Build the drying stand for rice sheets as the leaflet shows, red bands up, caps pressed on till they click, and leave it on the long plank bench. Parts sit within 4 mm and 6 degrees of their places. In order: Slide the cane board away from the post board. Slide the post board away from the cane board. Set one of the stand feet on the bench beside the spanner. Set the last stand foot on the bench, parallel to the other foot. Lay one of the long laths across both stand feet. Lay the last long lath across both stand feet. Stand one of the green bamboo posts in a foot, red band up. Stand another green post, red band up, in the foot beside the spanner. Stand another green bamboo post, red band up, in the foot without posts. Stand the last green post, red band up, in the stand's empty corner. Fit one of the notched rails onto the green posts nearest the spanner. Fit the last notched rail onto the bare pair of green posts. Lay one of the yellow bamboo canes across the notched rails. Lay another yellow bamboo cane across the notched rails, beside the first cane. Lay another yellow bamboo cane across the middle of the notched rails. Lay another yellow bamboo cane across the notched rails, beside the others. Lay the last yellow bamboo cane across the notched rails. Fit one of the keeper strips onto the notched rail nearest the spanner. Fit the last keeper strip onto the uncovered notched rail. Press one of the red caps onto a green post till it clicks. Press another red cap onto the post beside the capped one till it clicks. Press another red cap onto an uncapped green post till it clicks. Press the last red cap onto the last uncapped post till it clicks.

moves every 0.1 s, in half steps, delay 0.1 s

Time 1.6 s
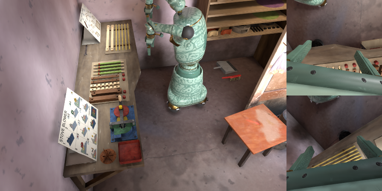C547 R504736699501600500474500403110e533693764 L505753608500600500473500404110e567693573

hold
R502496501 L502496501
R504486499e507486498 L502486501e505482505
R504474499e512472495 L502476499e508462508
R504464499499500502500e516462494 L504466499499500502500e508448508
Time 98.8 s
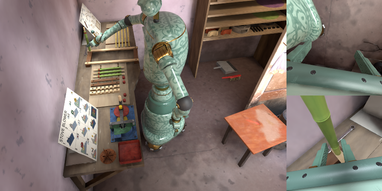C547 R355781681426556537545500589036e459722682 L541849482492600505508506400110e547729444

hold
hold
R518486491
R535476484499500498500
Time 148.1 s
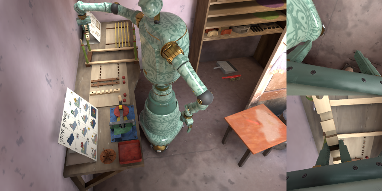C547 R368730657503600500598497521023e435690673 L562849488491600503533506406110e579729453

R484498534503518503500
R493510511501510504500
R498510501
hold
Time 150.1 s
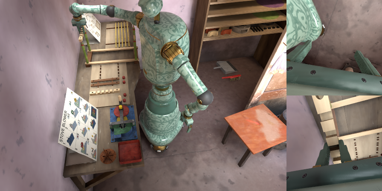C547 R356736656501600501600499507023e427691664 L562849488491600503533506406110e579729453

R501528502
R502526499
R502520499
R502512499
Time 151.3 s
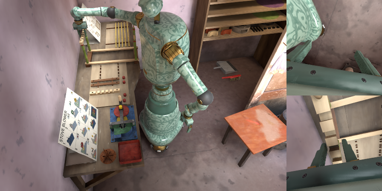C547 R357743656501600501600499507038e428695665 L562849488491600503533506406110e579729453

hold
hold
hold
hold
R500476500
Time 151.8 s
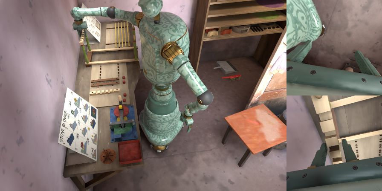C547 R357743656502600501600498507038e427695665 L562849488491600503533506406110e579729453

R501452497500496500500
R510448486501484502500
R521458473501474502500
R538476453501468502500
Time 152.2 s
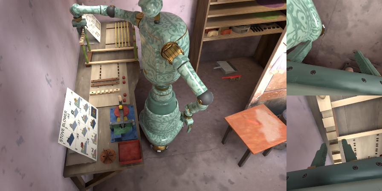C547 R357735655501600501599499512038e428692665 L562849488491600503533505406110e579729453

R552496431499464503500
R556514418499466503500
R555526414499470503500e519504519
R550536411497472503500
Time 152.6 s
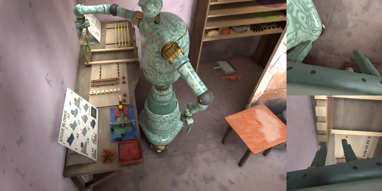C547 R367734641498600501593502537038e433692671 L562849488491600503533505406110e579729453

R545544410496472501500
R538550408498472501500
R530552409498472501500
R520556410498470501500
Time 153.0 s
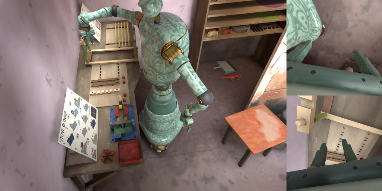C547 R377743621495600500583504556038e432695671 L562849488491600503533505406110e579729453

R512558410498470501500
R507558408498468501500
R505556408498466501500
R511552407499464498500
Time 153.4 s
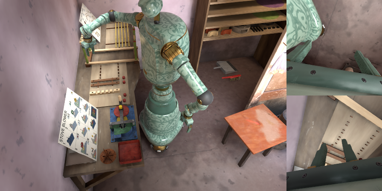C547 R380756601495600498567505574038e426702661 L562849488491600503533505406110e579729453

R518544404501462497500
R527538404502462499500
R531534404502464499500
R535532405501464497500
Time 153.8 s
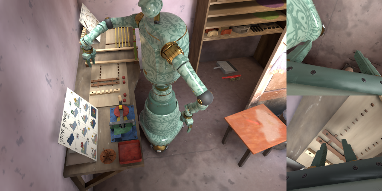C547 R384766580498600498544503590038e419709646 L562849488491600503533505406110e579729453

R537532405501464497500
R537532405502464499500
R537530405502464499500
R535530410502466499500
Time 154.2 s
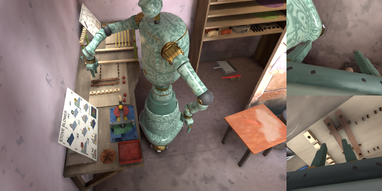C547 R392774559500600499517501599038e416715627 L562849488491600503533505406110e579729453

R531532417501468502500
R523528434501474502500
R515520455500482500500
R506510479498492501500
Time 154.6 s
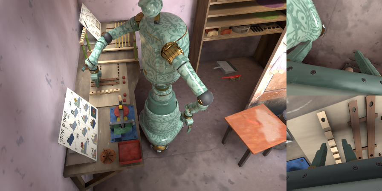C547 R399780540501600501493499600038e418720610 L562849488491600503533506406110e579730453

hold
R500498500
hold
R504502501500500500506
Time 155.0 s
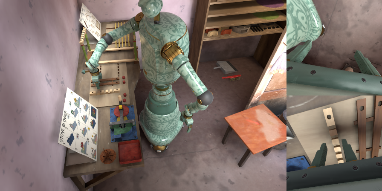C547 R400782538501600501489499599038e418721607 L562849488491600503533505406110e579729453

R516514503
R531528505498498501500
R539540505
R539546505
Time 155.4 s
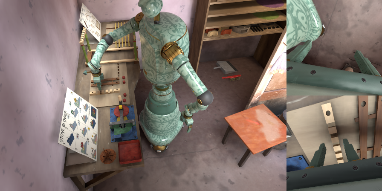C547 R404785538500600500488500599044e419723608 L562849488491600503533506406110e579730453

R528548504
R513544502
R504540501
R500534500
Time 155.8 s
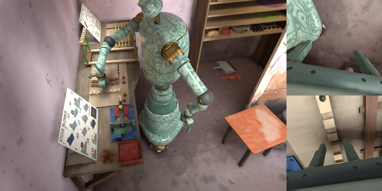C547 R410795539500600500488500599044e422729609 L562849488491600503533506406110e579730453

R500520500
hold
hold
hold
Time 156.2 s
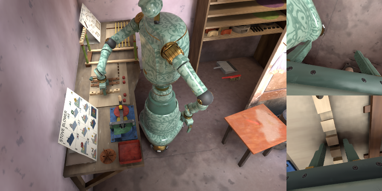C547 R410800539500600500488500599044e423731609 L562849488491600503533506406110e579729453

R498498501501500502460
R500498500501500502460
R500500500500500500470
hold
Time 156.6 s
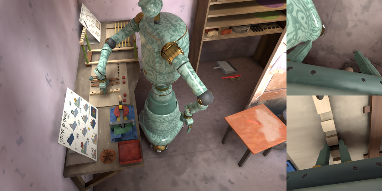C547 R410800539500600500488500599023e423731609 L562849488491600503533506406110e579729453

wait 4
R501500502
hold
hold
R501478502
R501452502500502500500
R497428505500510500500
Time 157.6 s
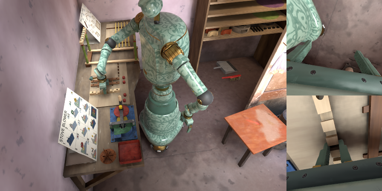C547 R409798539500600500488500599023e423731609 L562849488491600503533506406110e579730453

R495412510499520498500
R491406519499528498500
R488404529500534500500
R485406538500536500500
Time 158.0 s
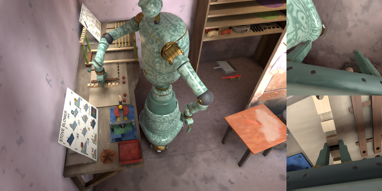C547 R408780541499600499502501600023e418721614 L562849488491600503533506406110e579729453

R482408543499536498500
R479410546499534498500
R479412548499534498500
R480412550500532500500
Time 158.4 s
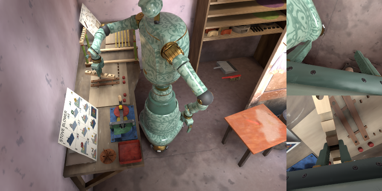C547 R404760550499600498529502596023e414708623 L562849488491600503533506406110e579730453

R481414552500530500500
R483414553502530499500
R483414553501528497500
R485418553499524498500
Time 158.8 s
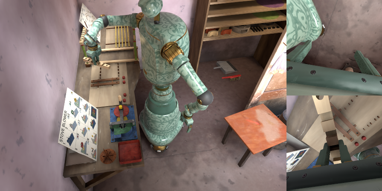C547 R400741562498600499550502586023e413694634 L562849488491600503533506406110e579730453

R488426548500520500500
R492442536500514500500
R495462525502510499500
R498480513502506499500
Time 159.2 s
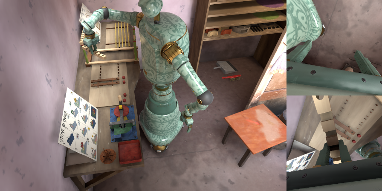C547 R397726572498600498563503578023e416683642 L562849488491600503533505406110e579730453

hold
hold
R500498500
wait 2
B498499497
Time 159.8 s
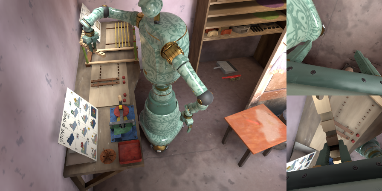C547 R397723573498600499565502576023e416681643 L562849488491600503533506406110e579730453

B490497487
B480495473
B470494460
B462493448
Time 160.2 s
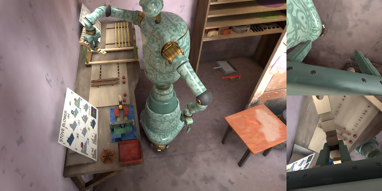C547 R400723581498600500568501573023e423681650 L562849489491600503529506404110e577730453

B455491439
B450490433
B447490429
R503498501 B447490429
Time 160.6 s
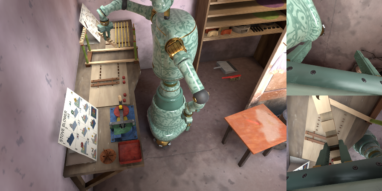C547 R422723614498600500580502560023e457681678 L564849494492600505511506401110e573729456

B449491432
B453491437
B460492446
B468494457
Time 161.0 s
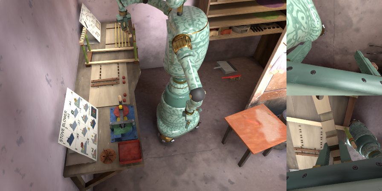C547 R455723647498600500591502542023e501681701 L568849499493600506490505401110e568730460

B477495470
B488497484
hold
hold
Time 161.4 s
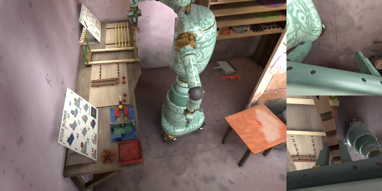C547 R472723659497600500594502533023e523682709 L571849501493600507480505402110e566730462

hold
hold
hold
hold
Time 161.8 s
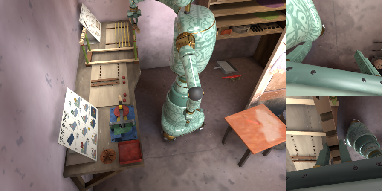C547 R471723659498600500594502533023e523681709 L570849501493600507480506402110e566730462

hold
R504500514500508500500
R510500531500516500500
R517506550500520497500
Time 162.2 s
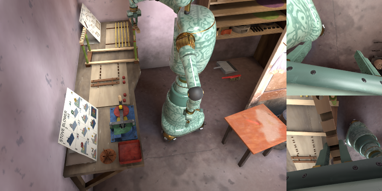C547 R471723660498600500595502530023e524681710 L570849501493600507480506402110e566730462

R522512563498522496500
R517514550500522497500
R513516528500522497500
R505520510500516497500
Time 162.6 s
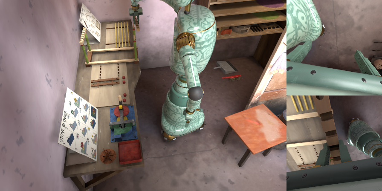C547 R475726672500600500599500514023e532683715 L570849501493600507480505402110e566730462

R501520501
R500510500500502500500
R501502501
hold
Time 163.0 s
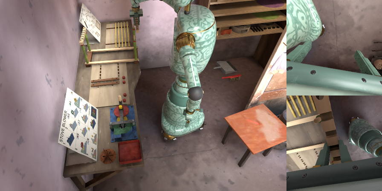C547 R476729673501600500600499507023e533684716 L570849501493600507480506402110e566730462

hold
hold
hold
R501498499
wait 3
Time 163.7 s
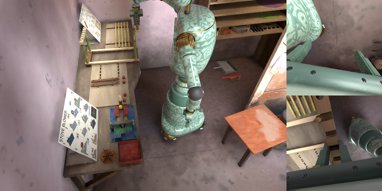C547 R476729673501600500600499507023e533684716 L570849501493600507480506402110e566729462

R489498485501500501500
R477498469
R468500458
R468502455501502501500
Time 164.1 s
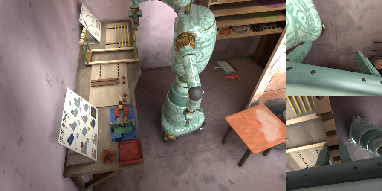C547 R472729668501600500600499507023e529684714 L570849501493600507480505402110e566729462

R479508470
R492512488
R499516499
R500516500
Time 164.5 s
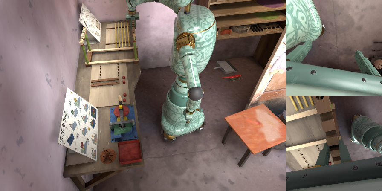C547 R468732663500600501600500506023e523684709 L570849501493600507480506402110e566730462

hold
R501502501
hold
hold
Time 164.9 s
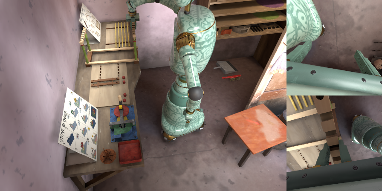C547 R468733663500600501600500506023e523686709 L570849501493600507480506402110e566729462

R501512499
R501526499
R500530500
R499528501
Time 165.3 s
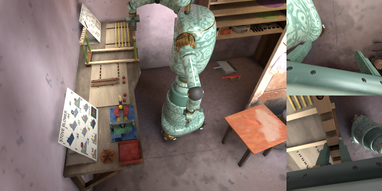C547 R469737663500600501600500506023e523687710 L570849501493600507480506402110e566729462

R501526501
R503522500
hold
R500504500
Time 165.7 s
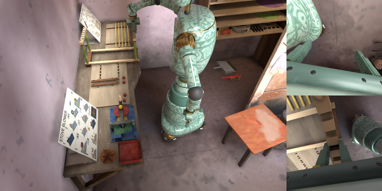C547 R469742663500600501600500506023e524691710 L570849501493600507480506402110e566729462

hold
hold
R500504500500500500515
hold
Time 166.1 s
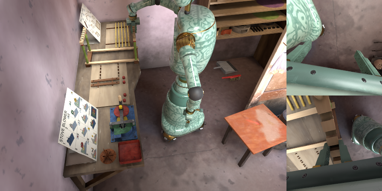C547 R469742663500600501600500506023e523691710 L570849501493600507480506402110e566730462

hold
hold
hold
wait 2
R501478501
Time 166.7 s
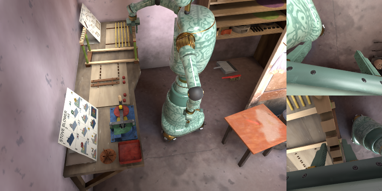C547 R468743663500600501600500506038e523691710 L570849501493600507480506402110e566729462

R500458503
R498458514
R496466531500502500500
R495474560499504501500
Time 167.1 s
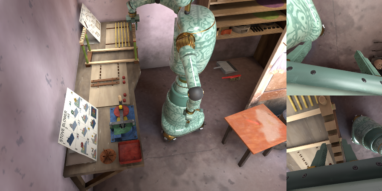C547 R468735665500600501600500506038e524687710 L570849501493600507480506402110e566729462

R494480584499504501500
R499492596499504501500
R502504599499506501500
R506520600500506500500
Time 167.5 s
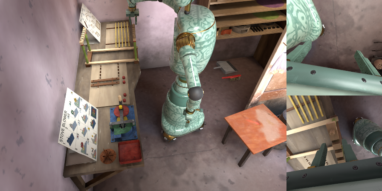C547 R467732684499600499600501502038e531687715 L570849501493600507480506402110e566729462

R509530597501506501500
R513540593501506501500
R517548588
R520556583499504501500
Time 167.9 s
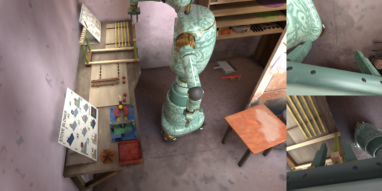C547 R470740705498600499600502498038e540691720 L570849501493600507480506402110e566730462

R524562578
R526564572501504501500
R528568571501504501500
R529570569501504501500
